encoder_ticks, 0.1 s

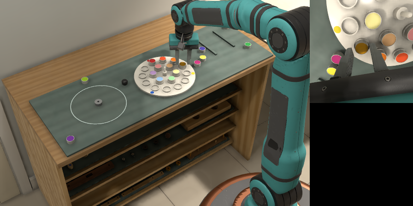R joints -8 3 114 0 63 28, 645 83 48, 0 0 -100, 33 94 0, 33. Camera -590 687 1123, 68 -26 -69, -38 -93 -2
1956,2082,3343,2049,2764,2362,33

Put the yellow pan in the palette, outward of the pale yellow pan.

1979,2075,3325,2048,2790,2459,33
